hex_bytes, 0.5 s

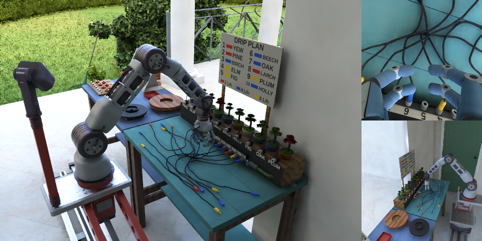R 124 851 1382, 4 100 -3, -77 5 64, 22, tips 19 -19 131, 18 18 131, -18 19 131, -18 -19 131. Base. Camera 915, 0 46 89, 100 0 0

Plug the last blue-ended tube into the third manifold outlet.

8EAD9E8178907AC395D44800800800800800800800800800800800800800800800
